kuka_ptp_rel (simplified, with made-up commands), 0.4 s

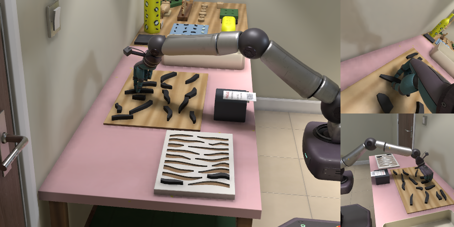R joints 2 57 -25 47 -5 49 60, 772 -210 28, 15 7 -99, 42 -91 0, 4, tips 15 33 124, 16 61 126, 6 44 69, -10 40 61, -21 40 55. Torso joints 467. Base. Camera 428 1575 774, 11 -90 -42, -99 -13 2

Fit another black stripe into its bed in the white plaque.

PTP_REL {A1 -7.48, A2 -6.76, A3 -2.85, A4 9.25, A5 -2.15, A6 0.21, A7 4.90}
GRIP(0.0)
SET_middle({middle_x 0.1, middle_y 0.1, middle_z -3.3})
SET_ring({ring_x 0.1, ring_y 1.1, ring_z -2.9})
SET_little({little_x -0.5, little_y 1.2, little_z -2.3})
